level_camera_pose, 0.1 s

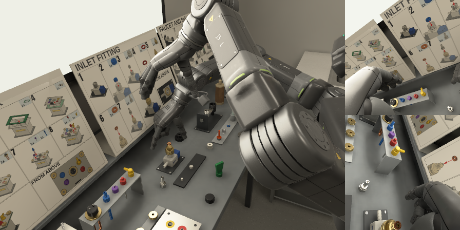R -46 540 749, 0 100 0, -90 0 -43, 71, tips 15 -12 123, 15 106 123, 6 43 74, -10 40 66, -21 39 59. L -21 288 602, 0 100 0, 97 0 -23, 96, tips 15 12 123, 21 -106 124, 4 -106 125, -13 -107 122, -28 -104 102. Base. Camera 638, -3 51 86, 100 6 0
R489635437500600500410500457071t500500500i500500500m500500500r500500500l500500500 L495572400500600500597500477096t500500500i500500500m500500500r500500500l500500500 B500500500

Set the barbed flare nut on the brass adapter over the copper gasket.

R488635437500600500410500457065t500508501i500497501
